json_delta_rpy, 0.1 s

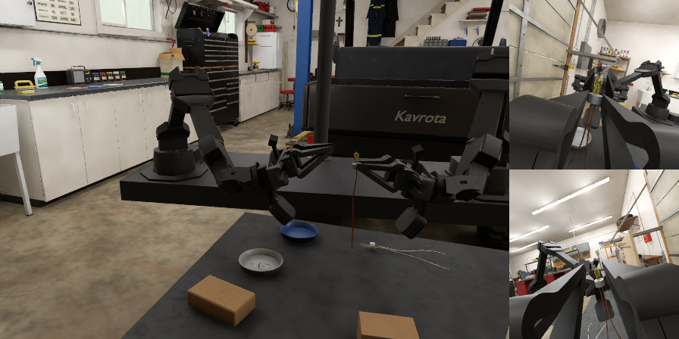R 500 11 1036, 3 93 36, 100 -3 0, 21. L 498 74 1007, 15 -97 18, -99 -16 -2, 16. Camera 1182 -5 1201, -94 -17 -29, -17 98 0

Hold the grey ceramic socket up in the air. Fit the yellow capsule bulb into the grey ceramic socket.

{"right": {"position": {"x": -3.7, "y": -9.2, "z": 3.5}, "rotation": {"roll": -2.7, "pitch": -0.1, "yaw": 0.1}}, "left": {"position": {"x": 1.1, "y": 1.4, "z": -1.4}, "rotation": {"roll": 2.1, "pitch": -1.0, "yaw": -1.1}, "grip": 0.09}}
